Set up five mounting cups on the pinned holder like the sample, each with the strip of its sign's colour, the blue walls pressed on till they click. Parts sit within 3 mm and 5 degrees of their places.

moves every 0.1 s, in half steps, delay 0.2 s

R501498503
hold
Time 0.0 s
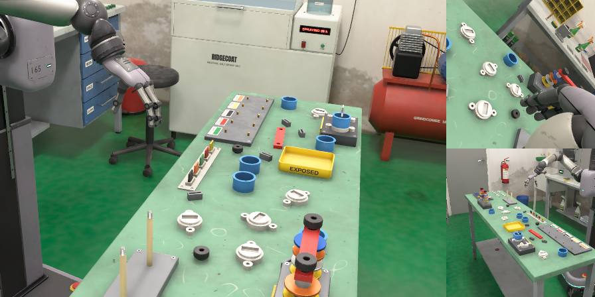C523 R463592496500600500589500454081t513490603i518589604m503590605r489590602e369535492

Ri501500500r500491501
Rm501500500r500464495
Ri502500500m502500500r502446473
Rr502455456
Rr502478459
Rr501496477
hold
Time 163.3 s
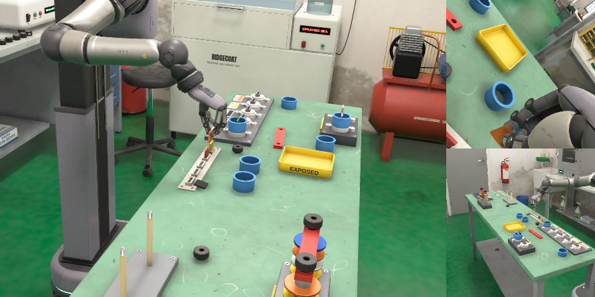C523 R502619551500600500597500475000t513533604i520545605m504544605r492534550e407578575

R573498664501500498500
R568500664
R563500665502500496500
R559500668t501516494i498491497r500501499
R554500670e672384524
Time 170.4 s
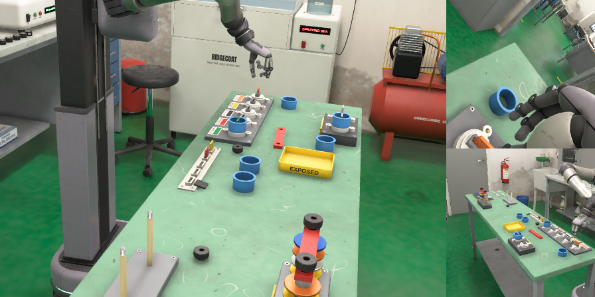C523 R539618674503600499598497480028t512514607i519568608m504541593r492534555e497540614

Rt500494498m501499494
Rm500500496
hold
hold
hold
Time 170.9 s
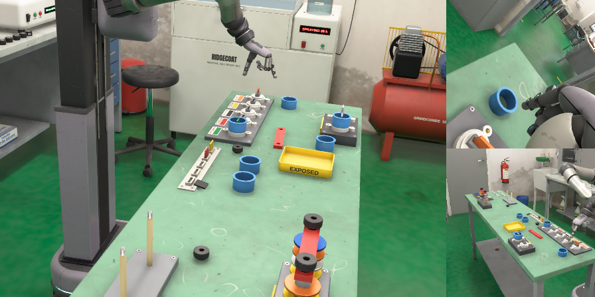C523 R539618674503600499598497480060t513490603i513588604m505536564r492534555e497540614

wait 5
R494498481500506500500t500508500i499493500
R487498455500514500500t500514497i499488494
R476498416498526499500t500517490i500488493
R465498381497538501500t500514488i500488487e460494425
R458500355497548501500t501511490i501490491e447498407
R453500338499552502500t500502499i500498499
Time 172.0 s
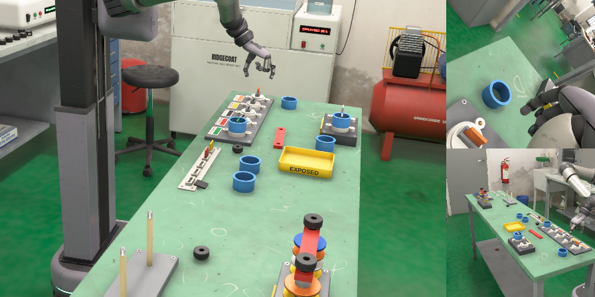C523 R537618668503600499597496474041t513502601i512576601m505536563r492534555e495539610

R450500330498554504500t500503499i500498500m500500498r500500499
R450498328498556504500t500502498i500498498m500500499r500500501
R450498328498556504500t500501497i500498496e398508405
R450498328498556504500t500502498i500499498m500500501r500500501e391516410
R450500328498556504500i500498499e385522418
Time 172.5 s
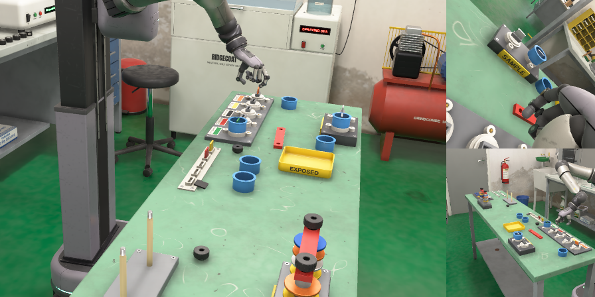C523 R529618637502600497582497443027t513512592i513567594m505536562r492534555e482538591

R450500328498556504500t500505499i501493499m500500499r500500498e380530427
R450500328498556504500t500501500i500499500m500501500r500500499e379538438
R450500328498556504500t501504499i501496499m500500499r500500498e383544451
R450500328498556504500t501499501i500502501m500500501r500500501e388548460
R450500328498556504500t500499501e396550471
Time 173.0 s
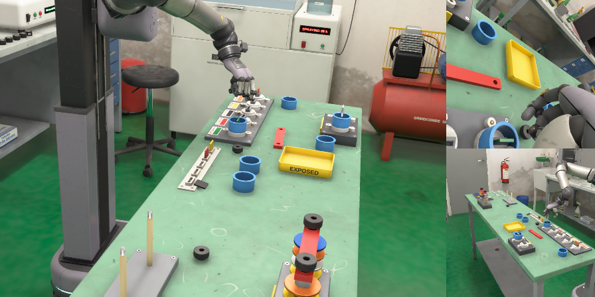C523 R520618602498600497555498417021t513515590i514562591m505536562r492534555e459543574

R450500326500556504500t500498501e409550480
R450500326500556504500e423544487
R450500326500556504500e443538493
R450500326500556504500
R450500326500558504500
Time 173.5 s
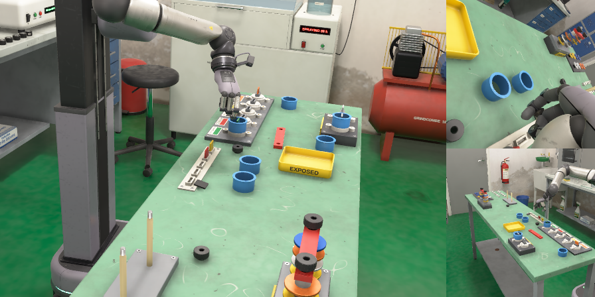C523 R510618568495600499520500402023t513515591i514564592m505536563r492534556e439552568

R451506328498556504500
R455526344499550502500
R462548368499542502500
R476562411497528501500
R489564452497516501500
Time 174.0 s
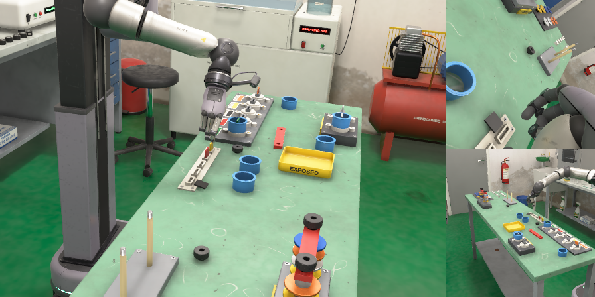C523 R500620534492600502482501402023t514515591i514564592m505536563r492534556e435555568

R498548483
hold
hold
R499502502
hold
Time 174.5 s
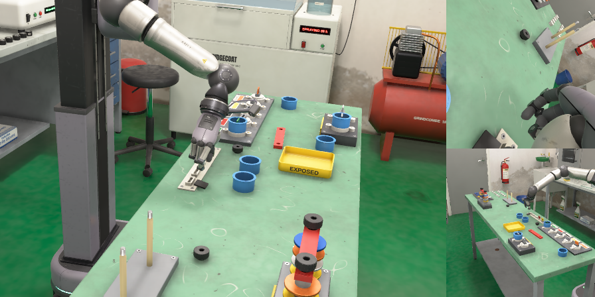C523 R497631522492600503470500405023t514515591i514564592m505536563r492534556e444553568

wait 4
R501496503
hold
hold
R501524507500496500500
R502550510500494500500
R500566509
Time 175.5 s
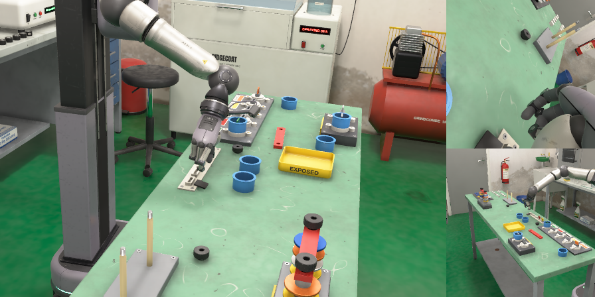C523 R497631522492600503470500405023t514515591i514564592m505536563r492534556e444553569

R501564507e529520504
R500552504
R500538504
R499522502
R499510502
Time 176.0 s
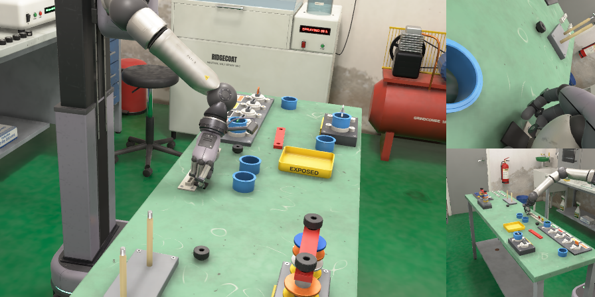C523 R498643523491600503472500404023t514515591i514564592m505536563r492534556e449556569

hold
Rt500504500i500496501
Rt500505500
Ri500495501
Ri501495501
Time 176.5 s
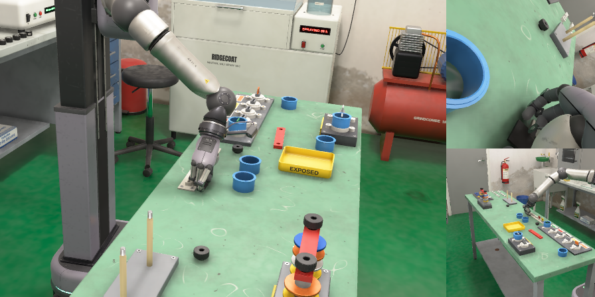C523 R498644523492600502472500404021t513516591i514563591m505536563r492534556e450557570

Rt501502500
Ri501495501
Rt500502500i500496501
Rt500503500i500495501
Rt500500499i500499500
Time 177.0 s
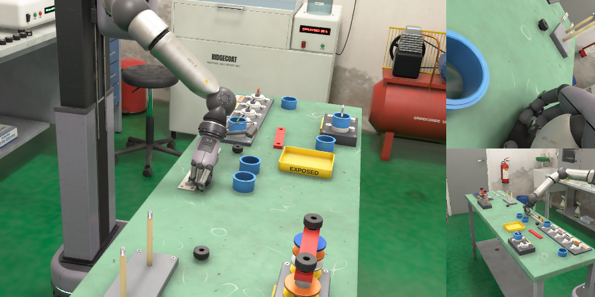C523 R498644523492600502472500404014t514520591i515557591m505536563r492534556e450557570

Rt500502499i500497499m500500498r500500498
Rm500500497
R498494504t501504499i501496499r500500497
R498486504m500500497
R499478502m500500497r500500498
R499474502t500504499r500500498
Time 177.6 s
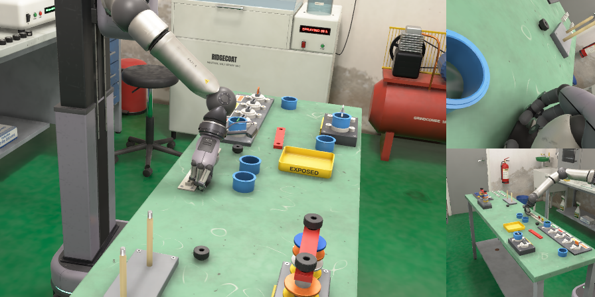C523 R498644523492600502472500404012t514521590i515556591m505536560r492534553e450557570

R501472503
R499472502m500500497r500500498
R499472502
R499474502
R499480502m500501499r500501498
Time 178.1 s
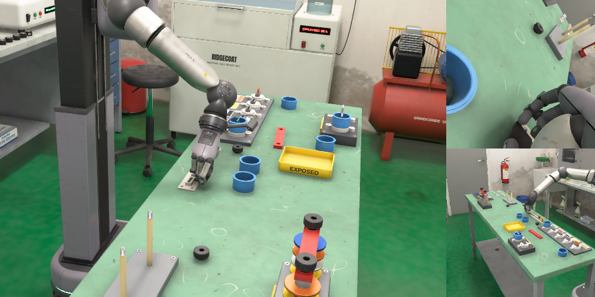C523 R498640523492600503472500404011t515522591i515556591m505537556r492534551e448555569

hold
hold
R501496503
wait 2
R499496502t499502499r500501500
R499494502t499501499i500497499m500500501r500500501
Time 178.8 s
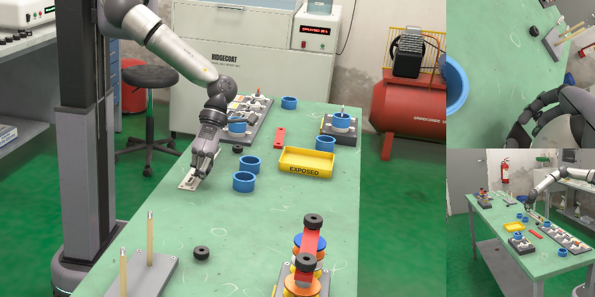C523 R498637523492600503472500404012t515522591i515556592m505538554r492535548e446555569

R499494502m500499502
R499494502t499500500r500499502
Rm500499502
Rm500500502r500500502
Ri500498499m500500502r500500502
Rm500500502
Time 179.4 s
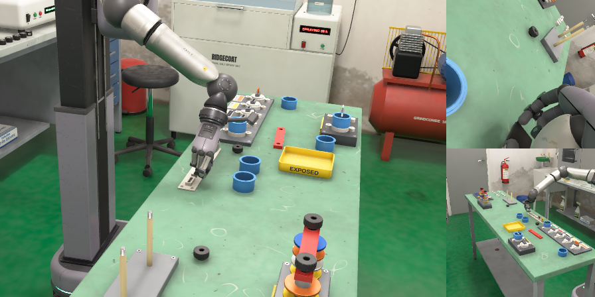C523 R498636523492600503472500404012t514522591i514556592m505537556r492535550e445554569

hold
Rm500500501r500500501
hold
Rm500500501
Rt500501499i500497499
R501498503t500502499m500500499r500500499e510488503
Ri501496498m500500498r500500498e520476506
Rt500503499i501495498e533462510
Rm500500498r500500498e537454515
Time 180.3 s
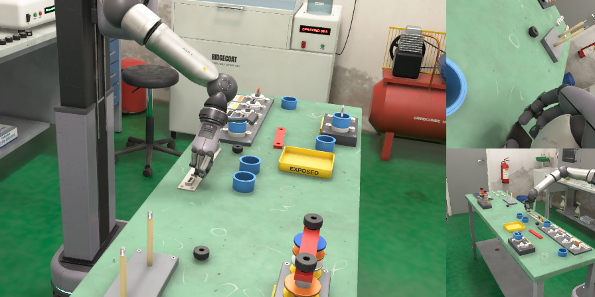C523 R497636523492600503472500404012t514522591i514556592m505536559r492535552e446554569

Re544452518
R497496501e551450524
Re557452529
Re561456534
Re565464536
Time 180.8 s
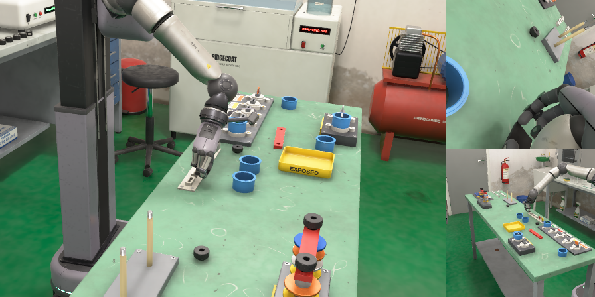C523 R498636523492600503473500404011t514522591i515555592m505536557r492535550e453546572

Re568466542
Re567474544
Re566480546
Re565490545
Re562496546
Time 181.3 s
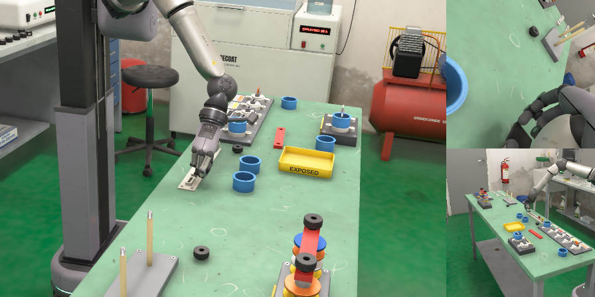C523 R498636523492600503473500404011t514522591i515555592m505536557r492535550e466538579

Re558500546
R499496502e551506540
R496494503497500492500e542498540
R494492503493500478500
R489490503489500465500
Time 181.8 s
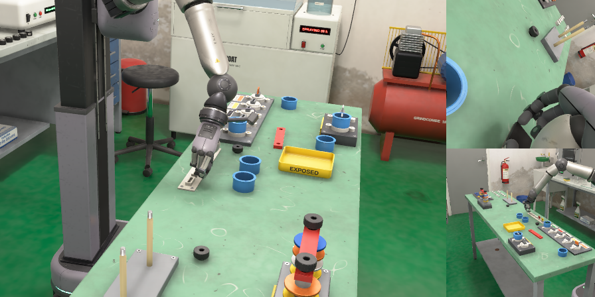C523 R498636523492600503473500404011t514522591i515555592m505536557r492535550e478537588

R487488504488500458500
R484488505487500455500
R485488508488500453500
R486488506488498453500
R487488507488498453500
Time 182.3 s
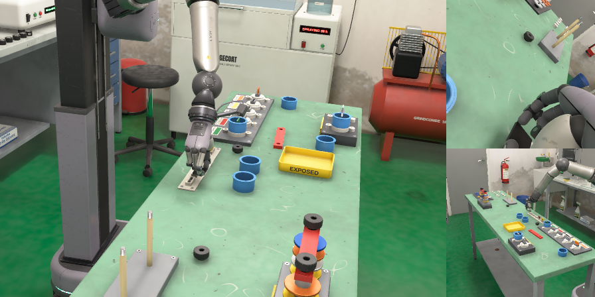C523 R497635523512599497473500404011t514522591i515555592m505536557r492535550e486536597

R488488505486498452500
R488490505486498452500e525560522
R488492505486498452500e514556507
R488494505485498454500
R487496504485498454500
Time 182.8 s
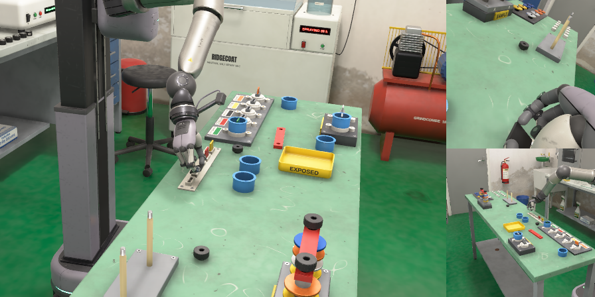C523 R495633524543590489474501404011t514522591i515555592m505536557r492535550e495546606

R487498504485500454500
R487500504486500452500
R488502505486500452500e483540467
R487502504486498452500
R487502504486498452500
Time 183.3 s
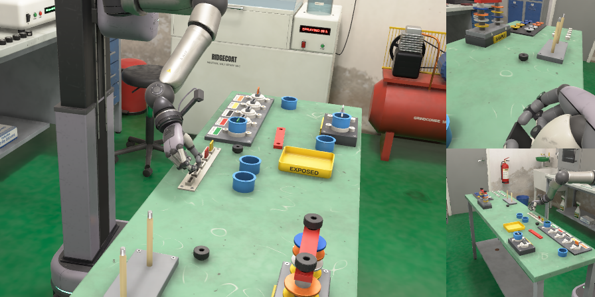C523 R494632524568571483475501403011t514522591i515555592m505536557r492535550e495554604

R489502503489498460500
hold
R496498503
hold
hold
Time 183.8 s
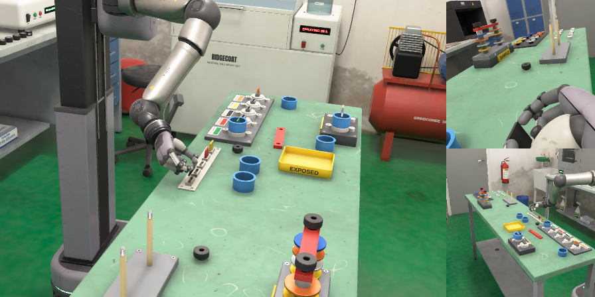C523 R492632525586547479476500403011t514522591i515555592m505536557r492535550e491561598

hold
R499504502497504492500
R499512502496506487500
R499516502496506487500e494528495
R499514502e494526495
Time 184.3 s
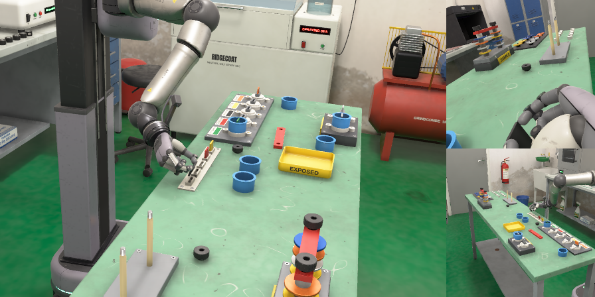C523 R492633525587544478475500403011t514522591i515555592m505536557r492535550e490561597

R498512504
R498508504
R499508502
R499506502
R499504502
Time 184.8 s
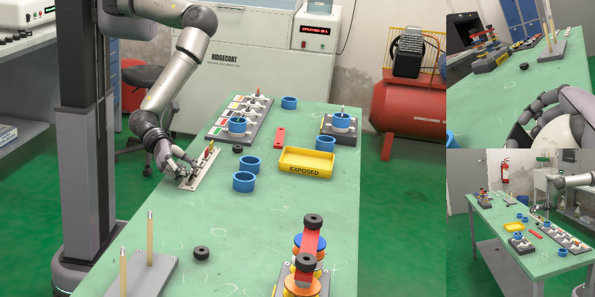C523 R492635525589539475473500404011t514522591i515555592m505536557r492535550e490565596

hold
hold
R496500503t500502499m500501499
Ri500496498m500501500
R496502503
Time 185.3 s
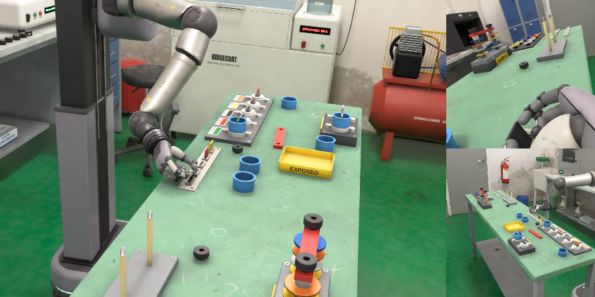C523 R492636525589539475473500404011t514522591i515555592m505536557r492535550e489566596

R496502503m500500501r500500501
R496502503t500501500i500499501
R496500503t500501500i500500501m500499501
R496500503t500504501i500497502m500499506r500499505
Rt500504501i500496501
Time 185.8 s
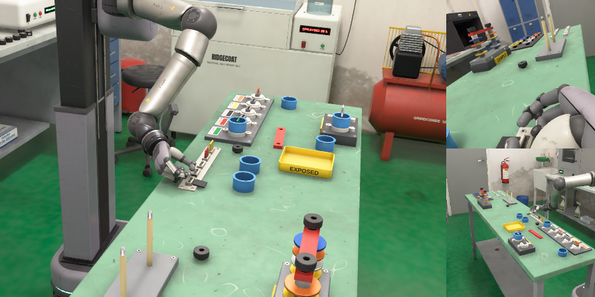C523 R491637525588539475473500404008t514524590i515552591m505537557r492535551e489566596

Rt500504500i500495500
Rt500503500i501495500
Rt500503500i501495500
Rt500503500i501495500
Rt500504500
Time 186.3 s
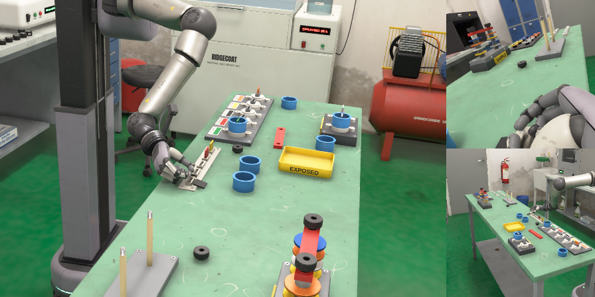C523 R491637525589539475473500404000t514528591i516547592m505536562r492534555e489567596

R499498502499500502500t500499500i499506500
R504492502504500513500t500489501i498516500
R506486501508500529500t499483500i497520499
R509480500511500540500
R510478498513500545500t499492500
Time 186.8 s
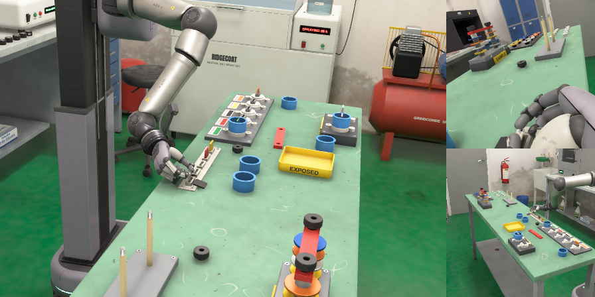C523 R491637525587542475473500404006t514526591i515553592m505536563r492534555e489566596

R510478498514500548500t500497499
R511480497513500549500i500501500e523456539
R510482498513500549500
R512484499513500549500
R512484499515500550500
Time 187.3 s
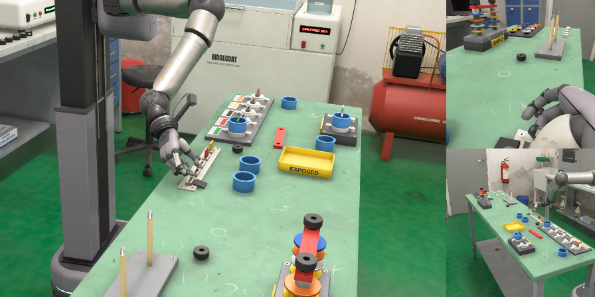C523 R493634524570569481473500404023t514515590i513564591m505536563r492534555e494556602

R513486497515500550500
R513486497513500549500
R513488497513500549500
R513490497513500549500
R513492497513500549500
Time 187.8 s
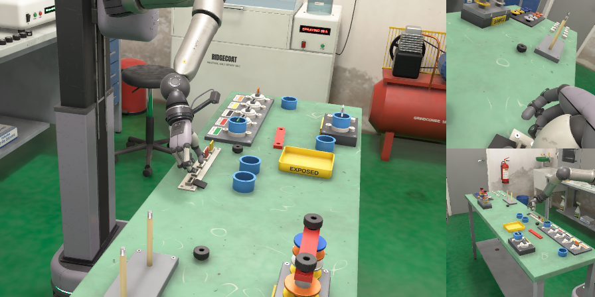C523 R494633524543590488473500404023t514514590i514564591m505536563r492534555e495547606

R513492496513500549500
R513492496513500549500
R515490497513498549500e424470425
R513492497514498548500e442494438
R509492500510500537500e463506458
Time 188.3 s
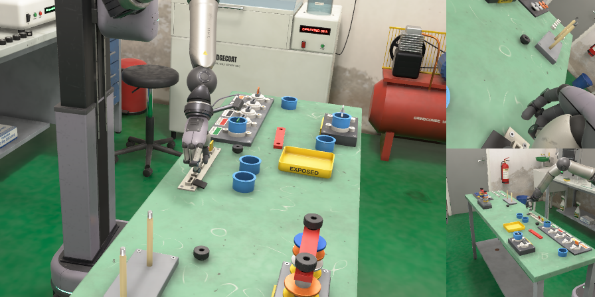C523 R496633524511599497473500404023t514514590i514564591m505536563r492534555e485534598

hold
R501496503
hold
hold
hold
